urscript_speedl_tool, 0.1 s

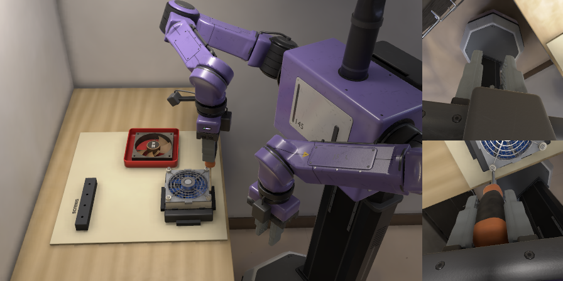R 12 716 822, 0 100 0, 16 0 99, 30. L 137 765 617, 0 100 0, -68 0 73, 26. Camera 948, 1 64 77, 100 -2 0

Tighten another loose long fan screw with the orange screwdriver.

speedl(in_tool([0.000, -0.001, 0.035, 0.02, 0.03, -0.05]), a=5) # right
rq_move(200) # right
speedl(in_tool([0.000, 0.000, 0.000, 0.00, 0.00, 0.00]), a=5) # left
rq_move(184) # left
